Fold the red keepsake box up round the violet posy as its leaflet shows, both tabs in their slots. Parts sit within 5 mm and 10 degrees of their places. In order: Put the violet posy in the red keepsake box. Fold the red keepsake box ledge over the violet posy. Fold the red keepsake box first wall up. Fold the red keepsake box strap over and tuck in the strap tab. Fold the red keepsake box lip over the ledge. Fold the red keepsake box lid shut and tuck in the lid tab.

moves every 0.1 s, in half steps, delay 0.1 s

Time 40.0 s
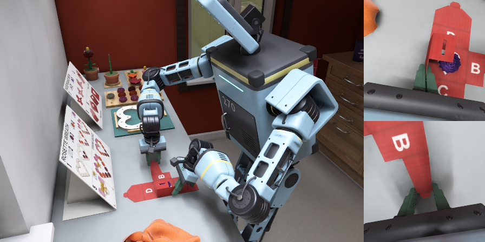C529 R469715531497599511404500473035e467642599 L493716481451586485474503597001e551669419

R504468486527500507500
R504464482519500506500
R507466477e492480463
R507468473500500500500
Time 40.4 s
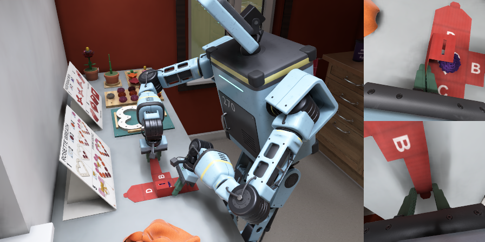C529 R469708529491594532404500474035e465640586 L493716481451586484474503597001e551669419

R510472467490500497500
R510478465485500494500
R511484461481500494500
R511490461479500493500
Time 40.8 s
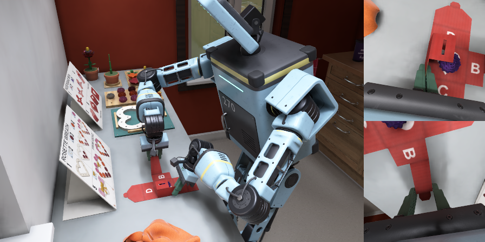C529 R471702522492596527404500474035e464637583 L493716481451586485474503597001e551669419

R507494475484500496500
R501498490
hold
hold
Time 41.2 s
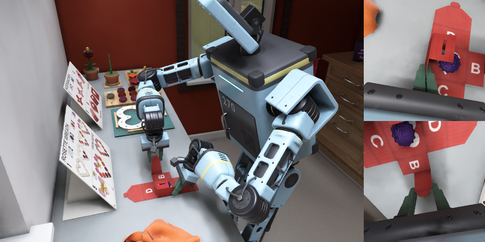C529 R473700517495598517404500474035e464637583 L493716481451586485474503597001e551669419

hold
hold
R500500500500500500518
hold
hold
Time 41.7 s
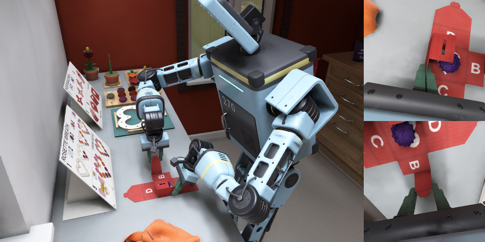C529 R473700517495598517404500474043e464637583 L493716481451586485474503597001e551669419

R498502500
hold
hold
R500492502496512496500
R497478506489534489500
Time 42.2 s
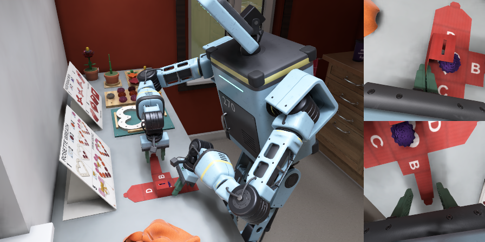C529 R473700517495598517404500474053e464637583 L493716481451586485474503597001e551669419

R494472515484550484461
R493480527482556482500
R492488535482556482500
R490492537482556482500e518500587
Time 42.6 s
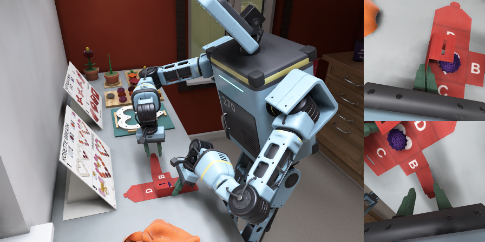C529 R472696520509599506401509505032e465638594 L493716481451586485474503597001e551669419

R488494537482556482500
R488496537482556482500
R490506537482554482500
R490512535482554482500
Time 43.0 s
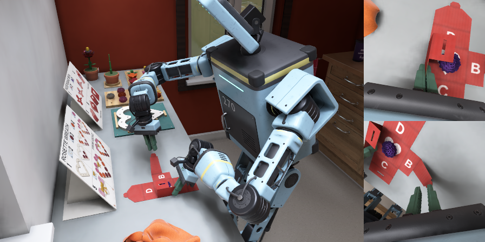C529 R470694528521597486413525543014e470638612 L493716481451586485474503597001e551669419

R490516535482556482500
R488518535482556484500
R491528529482554484500
R494544517482554482500
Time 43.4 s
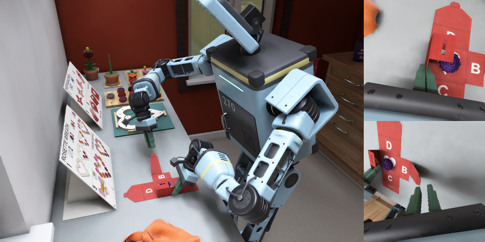C529 R468697535523591466438540567014e479639629 L493716481451586485474503597001e551669419

R498550498484550484500
R505548478487538488500e511516505
R508528465493522493500
R511498457500510498500
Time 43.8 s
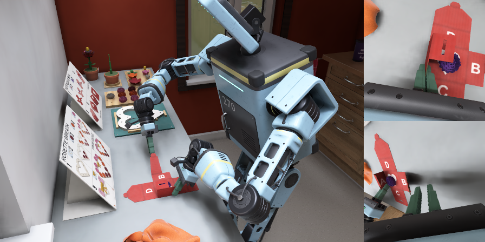C529 R468707536517583446474556579014e485642635 L493716481451586485474503597001e551669419

R514476451504502500500
R512466451508500503500
R514470447512500503500
R515478443514500504500
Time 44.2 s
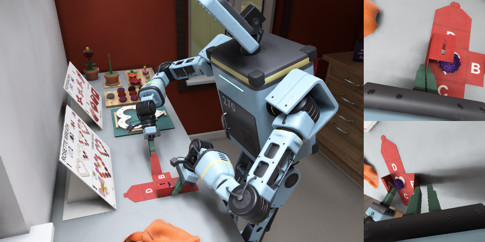C529 R470703526515584447478555581014e481644629 L493716481451586485474503597001e551669419

R515490441514500504500
R515500443514500504500
R517512444514500504500
R515522445514500504500
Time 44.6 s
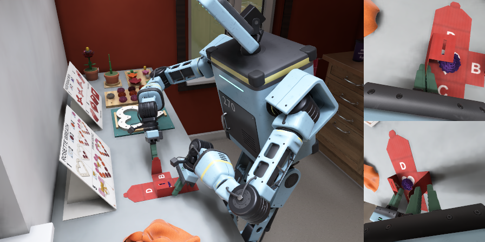C529 R473701514512589456476546586014e474647615 L493716481451586485474503597001e551669419

R514534449514500504500
R513544455512500503500e490516434
R510538469510500503500e493512453
R502516486
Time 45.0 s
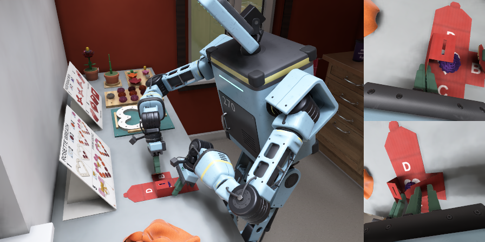C529 R477708503510593465475536590014e471651599 L493716481451586485474503597001e551669419

hold
hold
hold
hold
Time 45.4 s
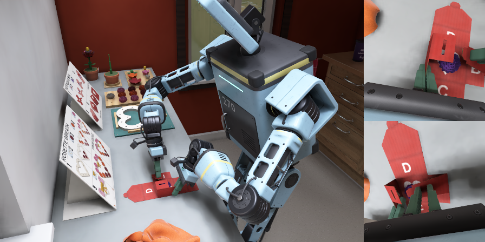C529 R477710501509594467475534591014e470652596 L493716481451586485474503597001e551669419

hold
hold
hold
R500502500
R497488512496500500500
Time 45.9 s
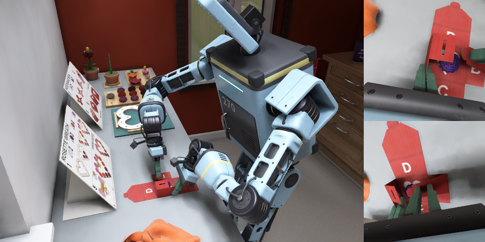C529 R477710501509594467475534591014e470652596 L493716481451586485474503597001e551669419

R490464531490500497500
R484454550486500496500
R481462562484500496500
R482478568485500494500
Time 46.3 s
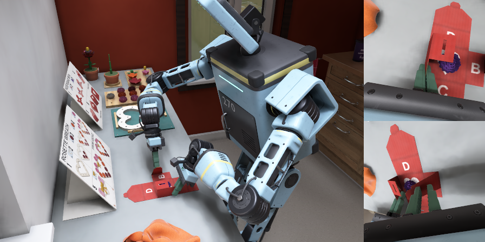C529 R475702509510591460476541588014e471649606 L493716481451586485474503597001e551669419

R480494570485500494500
R483500558494500499500
R490498537510500503500
R494492517522498505500
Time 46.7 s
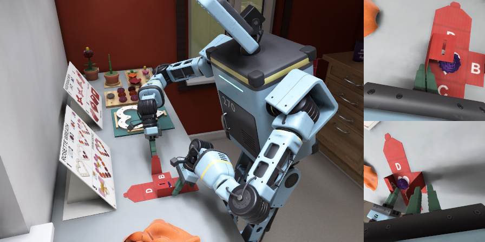C529 R471701523512588454477548585014e477645623 L493716481451586484474503597001e551669419

R497488508529498507500e474482465
R498486504533500508500
R498484504533502508500
R500476498533500508500
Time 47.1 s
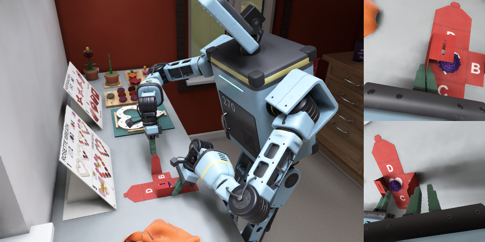C529 R471698524507596474474527593014e473642617 L493716481451586485474503597001e551669419

R504462486531500510500
R504464482523500507500
R501482490
R500496498
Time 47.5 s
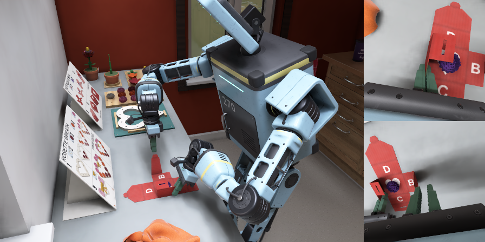C529 R471691522502600493473507596014e467638604 L493716481451586485474503597001e551669419

R500500500500500500500
hold
R500504496504500500500
R505510491510500503500
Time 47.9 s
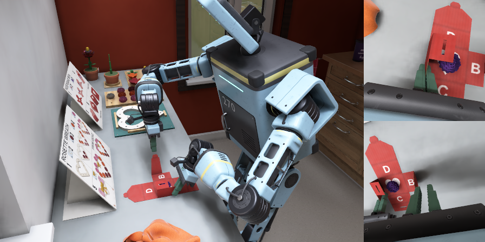C529 R471691522502600493474507596014e467638603 L493716481451586485474503597001e551669419

R505512489510500503500
R503512490
R500510496
R502508496
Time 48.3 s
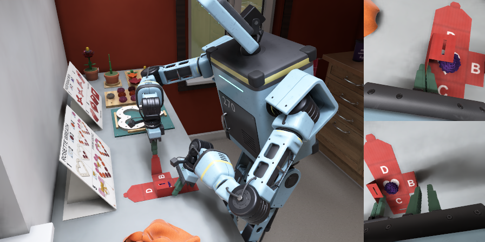C529 R472693520500600498474502596014e466639598 L493716481451586485474503597001e551669419

R503506494
R503508490
R504508486
R504508486
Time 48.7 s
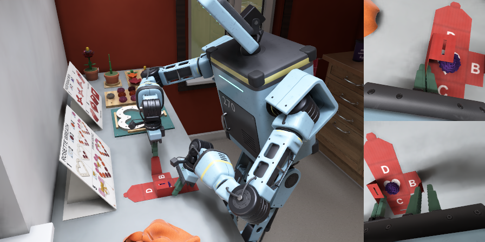C529 R473695519500600498473502596014e466640597 L493716481451586485474503597001e551669419

R504508486
R504510486
R504514486
R501518490
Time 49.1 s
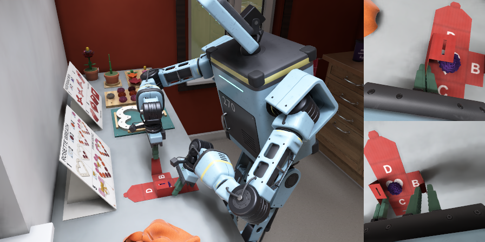C529 R474696516500600498473502596014e466641594 L493716481451586485474503597001e551669419

R501518494500500500495
R500516496
R500514496
R500512496
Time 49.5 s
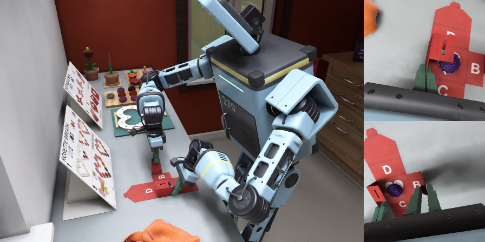C529 R474700515500600498473502596014e466643593 L493716481451586485474503597001e551669419

R500508498
R498504498
R498502500500500500497
hold
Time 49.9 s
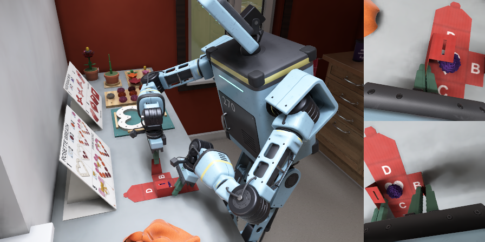C529 R474701514500600498473502596008e466644592 L493716481451586485474503597001e551669419

hold
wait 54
R500500500
R500500500502500500540
hold
